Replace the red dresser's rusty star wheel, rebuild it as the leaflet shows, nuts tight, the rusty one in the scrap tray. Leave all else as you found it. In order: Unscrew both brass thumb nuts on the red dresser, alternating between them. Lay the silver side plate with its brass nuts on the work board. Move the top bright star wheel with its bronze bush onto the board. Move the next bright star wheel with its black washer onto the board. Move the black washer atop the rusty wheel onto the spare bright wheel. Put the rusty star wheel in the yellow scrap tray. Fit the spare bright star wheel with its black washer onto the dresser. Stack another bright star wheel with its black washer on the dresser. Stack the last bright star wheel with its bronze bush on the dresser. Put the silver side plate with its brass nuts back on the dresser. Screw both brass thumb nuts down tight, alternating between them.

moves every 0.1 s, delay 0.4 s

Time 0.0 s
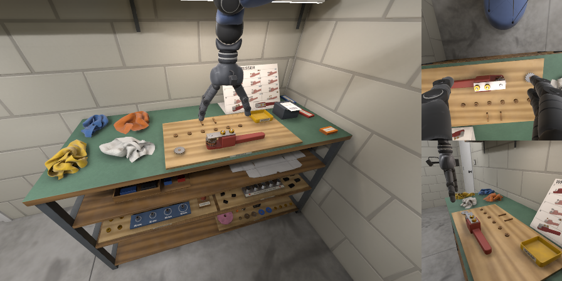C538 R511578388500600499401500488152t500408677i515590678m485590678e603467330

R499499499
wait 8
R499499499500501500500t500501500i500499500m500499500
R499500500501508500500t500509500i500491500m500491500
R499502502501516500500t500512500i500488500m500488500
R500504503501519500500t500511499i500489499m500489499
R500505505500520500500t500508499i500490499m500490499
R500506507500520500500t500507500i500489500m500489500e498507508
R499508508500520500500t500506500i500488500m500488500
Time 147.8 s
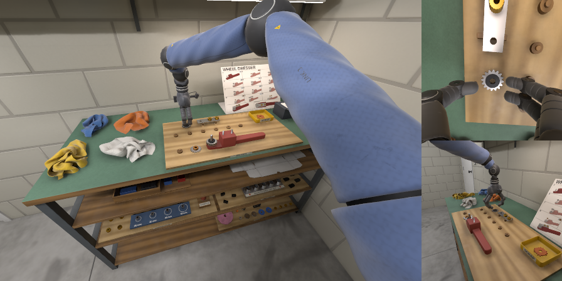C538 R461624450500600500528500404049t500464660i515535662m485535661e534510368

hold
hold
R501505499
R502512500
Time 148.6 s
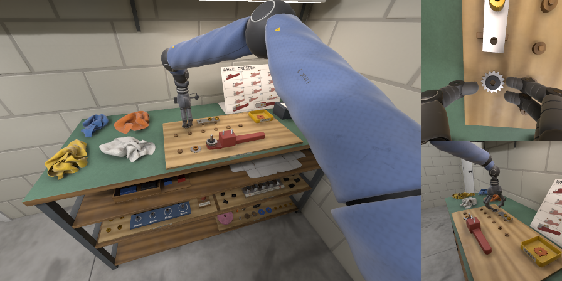C538 R462627451500600500528500404049t500464660i515535662m485535661e534511369

hold
R499499498t500505499i500496499m500495499
hold
R499499499
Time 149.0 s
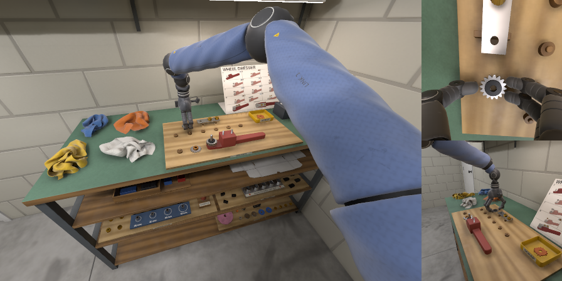C538 R462631451500600500528500404049t500464660i515535662m485535661e535514370

Rt500505499i500494499m500500499
Rt500502500
Ri500498500
Rt500503499i500498499m500497500
Rt500506497i500496498m500496499
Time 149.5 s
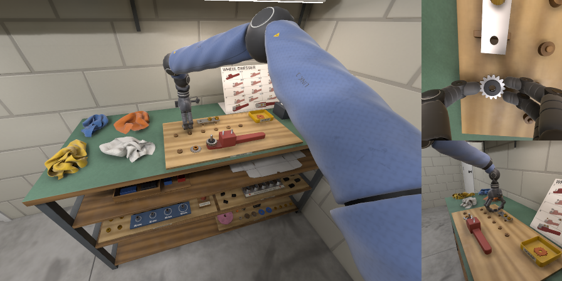C538 R462631451500600500528500404042t500467659i515532661m485532660e535514370

Rt500508496i500494497m500494498
Rm500494498
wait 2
R501493496
R504487493
R509482486
R514480479
R520479472e532479494
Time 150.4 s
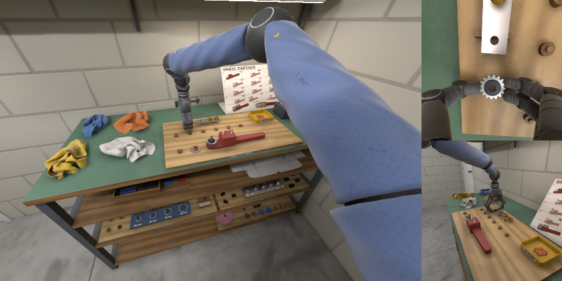C538 R462630450500600500528500404041t500468659i515531661m485532660e536514369

R524477467e538476491
R528476462e542477490
R529476460e544479489
R529477459e543482488
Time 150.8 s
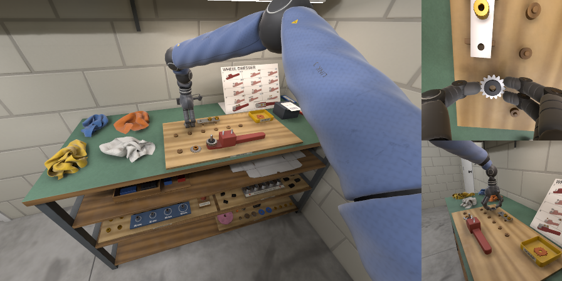C538 R467624444500600501528501404041t500468659i515531661m485532660e543508368

R529479460e541484487
R527483462e538487487
R526487464e535490488
R523492468e530494490
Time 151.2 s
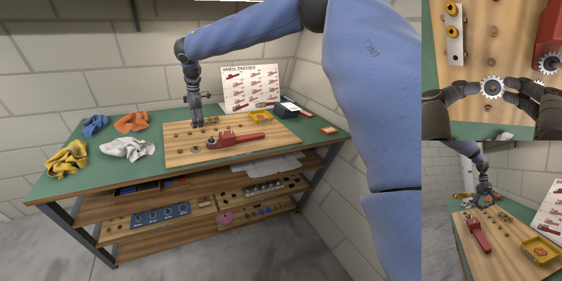C538 R479614429500600501528502404041t500468659i515531661m485532660e562497363

R519496472e525498492
R515499477e520500494
R512501482
R508503488
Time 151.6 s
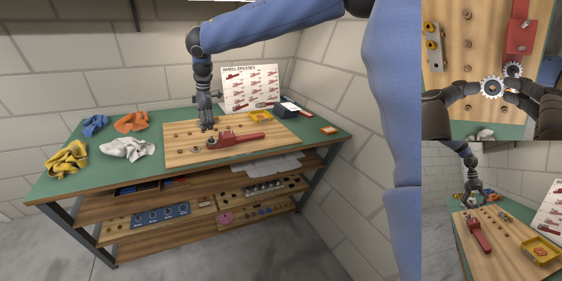C538 R491608413500600501528502404041t500468659i515531661m485532660e580490357

R505504492
R502504496
R500504498
R499502499
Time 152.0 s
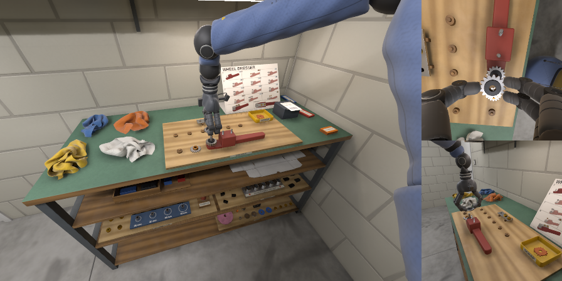C538 R497608405500600501528501404041t500468659i515531661m485532660e589488353

R499501499
hold
hold
hold
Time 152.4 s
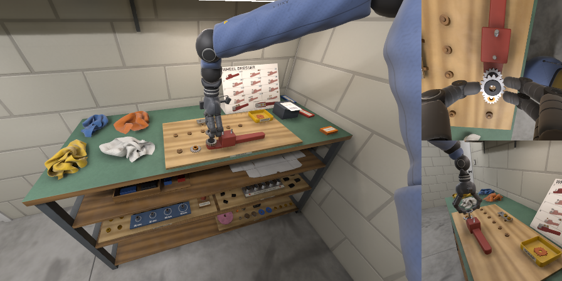C538 R498610403500600500528500404041t500468659i515531661m485532660e591489354

R499500499
R500502499
R500503499
R500503499
R499503499
R499502499
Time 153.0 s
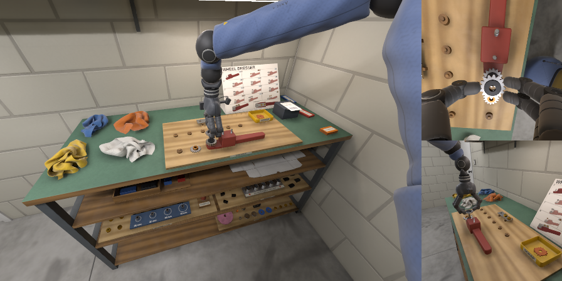C538 R498611404500600500528500404041t500468659i515531661m485532660e591490354

R499501499
R499500499
R499500499
R499500499
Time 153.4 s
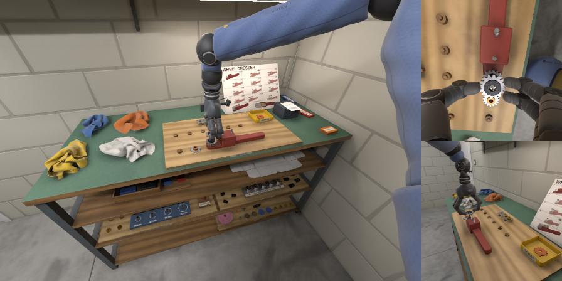C538 R498613404500600500528500404041t500468659i515531661m485532660e591491355

R499501499
R499502498
R499503498
R499503499
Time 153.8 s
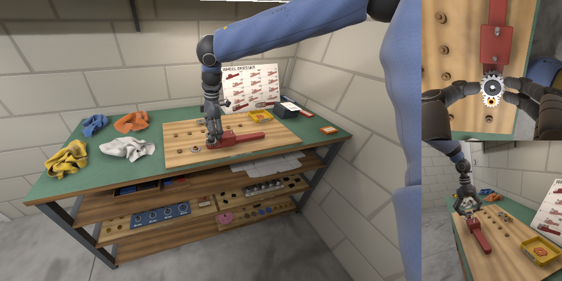C538 R498614404500600500528500404041t500468659i515531661m485532660e591491355

R499504499
R499504499
R499504499
R499503499
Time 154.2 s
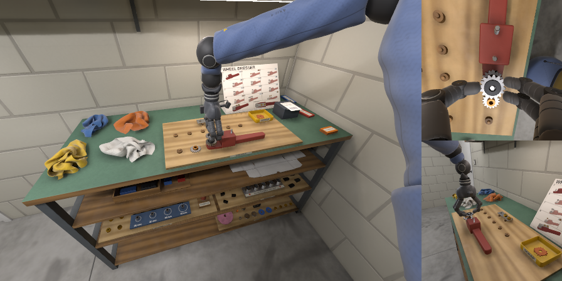C538 R498615403500600500528500404041t500468659i515531661m485532660e591492355

R500504499
R500504499
R499504499
R499503499e499502502
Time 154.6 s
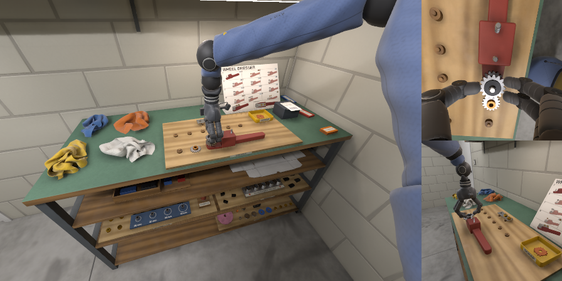C538 R498618403500600500528500404041t500468659i515531661m485532660e591494356

R499503499e499502502
R499501499e500503502
R499501499e500503502
hold
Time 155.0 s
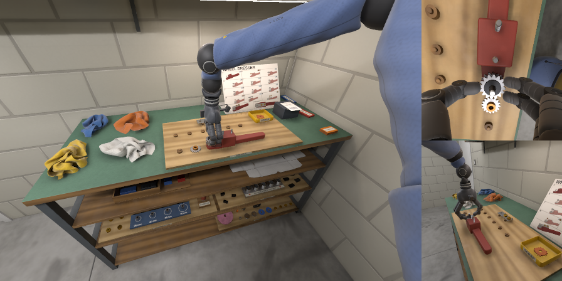C538 R498620403500600500528500404041t500468659i515531661m485532660e591495357

R499498499
hold
hold
hold
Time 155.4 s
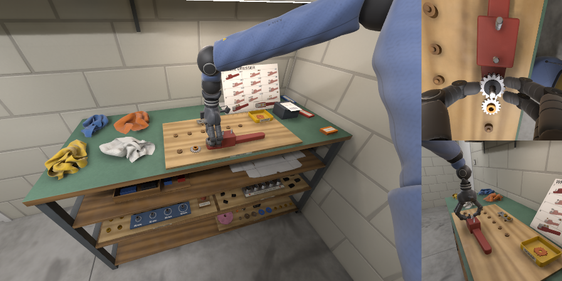C538 R498622404500600500528500404041t500468659i515531661m485532660e591495357

hold
hold
Rt500507497i500495498
R500499499t500503499i500497499m500497499
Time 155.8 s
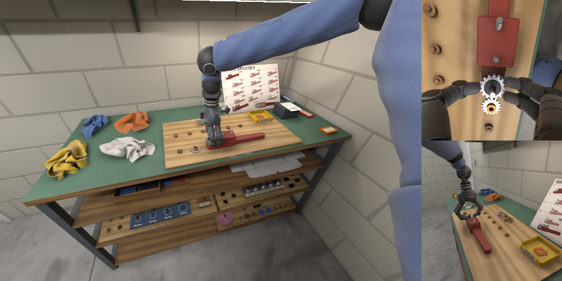C538 R498622404500600500528500404041t500468659i515531661m485532660e591495357

Rt500499500i500501500m500501500
R499498499t500498500i500502500m500502500
R499498499t500497500i500504500m500503502
Rt500496501i500505501m500503503
Ri500503501m500501501
hold
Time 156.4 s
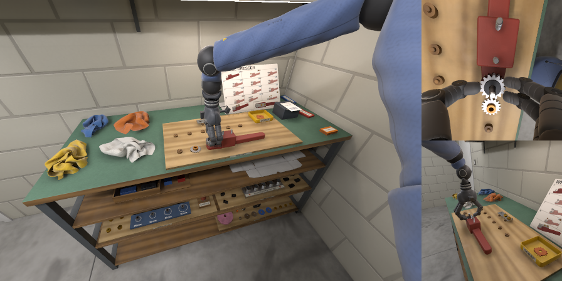C538 R498622404500600500528500404042t500467659i515531661m485533660e591495357

Rt500499500
hold
hold
R499494499
R499487498
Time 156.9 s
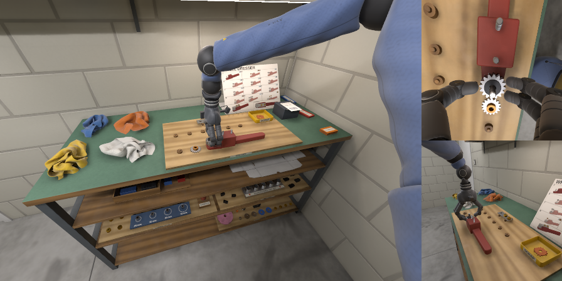C538 R498621404500600500528500404049t500463660i515535662m485535662e591495357

R499480498
R499477499
R495478498
R488484495
R480491493
R472497491
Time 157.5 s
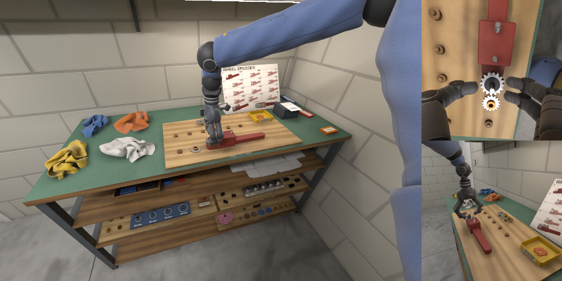C538 R498617403500600500528500404049t500463660i515535662m485535662e591493356

R469505489e476503508
R470514489e477507510
R475521491e480513512
R481524494e485516512
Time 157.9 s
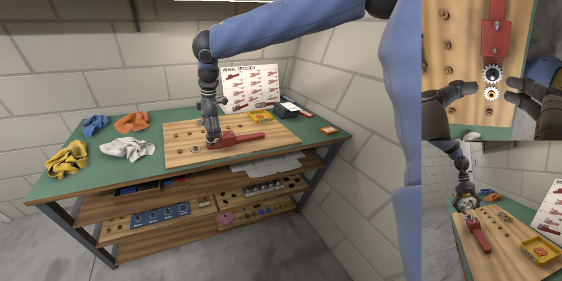C538 R494610402500600500528500404049t500463660i515535662m485535662e588490355

R488521496
R494517497
R497511498
R499507498
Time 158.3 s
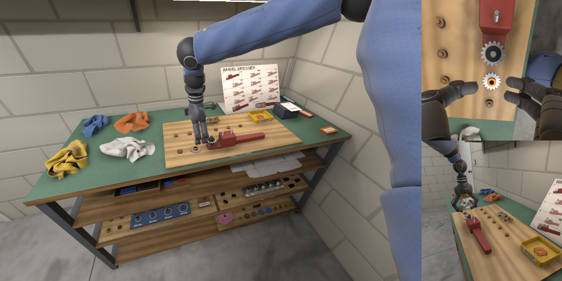C538 R482616398500600500528500404049t500463660i515535662m485535662e578492359

R499504499
R499502499
hold
hold
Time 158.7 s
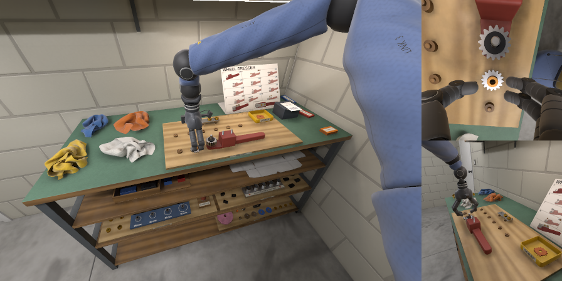C538 R479624397500600500528500404049t500463660i515535662m485535662e575497362

hold
R500506500
R501512500
R500514500
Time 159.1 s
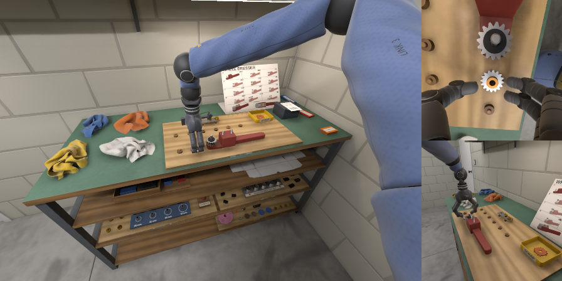C538 R479625397500600500528500404049t500463660i515535662m485535662e575498362

R500510500
R499505499
hold
Rt500505499i500495499m500496499
